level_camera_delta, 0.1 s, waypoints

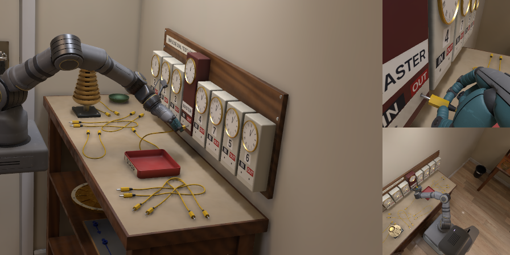R 25 665 1871, 59 76 25, 39 0 -92, 0, tips 16 32 89, 16 51 91, 6 38 53. Base. Camera 760, 3 33 94, 100 -9 0

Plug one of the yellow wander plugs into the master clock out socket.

R502494502500500502501t500509496i501490495m500500500 B500500500
